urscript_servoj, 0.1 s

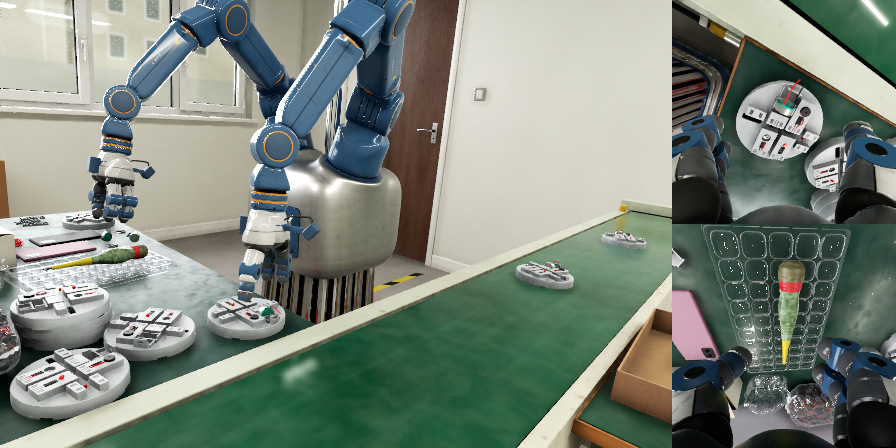R joints -34 63 -40 91 -140 -30 66, 570 -64 126, 21 12 -97, -6 99 11, 60, tips 0 -42 116, 15 40 117, -15 40 118. L joints 27 44 8 104 121 -30 59, 476 334 80, 11 7 -99, 85 51 13, 113, tips 0 69 117, 15 -66 118, -16 -66 118. Torso joints 192. Camera 929 907 360, -71 -66 -24, -69 72 8
servoj([-0.5940, 1.0914, -0.6977, 1.5806, -2.4359, -0.5289, 1.1473]) # right
rq_move(122) # right
set_thumb([0.000, -0.042, 0.116]) # right
set_index([0.015, 0.040, 0.117]) # right
set_middle([-0.015, 0.040, 0.118]) # right
servoj([0.4768, 0.7718, 0.1439, 1.8095, 2.1148, -0.5188, 1.0372]) # left
rq_move(5) # left
set_thumb([0.000, 0.069, 0.117]) # left
set_index([0.015, -0.066, 0.118]) # left
set_middle([-0.016, -0.066, 0.118]) # left
set_torso([0.192])

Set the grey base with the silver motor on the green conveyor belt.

servoj([-0.5936, 1.0919, -0.6978, 1.5798, -2.4360, -0.5293, 1.1473]) # right
servoj([0.4477, 0.7943, 0.1213, 1.8123, 2.0940, -0.5011, 1.0885]) # left
rq_move(20) # left
set_thumb([0.000, 0.066, 0.116]) # left
set_index([0.015, -0.063, 0.118]) # left
set_middle([-0.016, -0.063, 0.118]) # left
